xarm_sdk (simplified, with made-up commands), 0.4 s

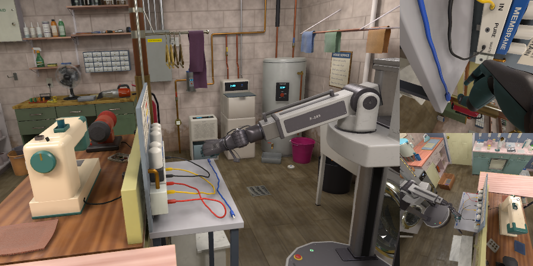R 690 -146 52, 18 -79 -58, 98 20 3, 10, tips 15 27 122, 15 68 123, 6 36 87, -8 31 78, -18 32 70. Base. Camera 727 1209 591, 0 -96 -30, -100 1 -4
arm.set_servo_cartesian([689.9, -145.7, 51.9, 177.1, 54.4, 99.2])
arm.set_gripper_position(96)
arm.move_thumb(15.2, 26.7, 121.8)
arm.move_index(14.9, 68.4, 122.8)
arm.move_middle(5.7, 36.0, 86.9)
arm.move_ring(-8.2, 31.4, 78.0)
arm.move_little(-18.2, 32.4, 70.2)
base.move(0.0, 0.0, 0.0)

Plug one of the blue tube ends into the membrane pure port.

arm.set_servo_cartesian([680.7, -179.8, 38.4, 177.5, 54.8, 94.8])
arm.set_gripper_position(93)
arm.move_thumb(15.3, 26.7, 121.7)
arm.move_index(14.7, 68.4, 122.7)
arm.move_middle(5.6, 36.0, 86.9)
arm.move_ring(-8.2, 31.2, 77.6)
arm.move_little(-18.0, 32.6, 70.7)
base.move(0.1, 0.0, 0.0)
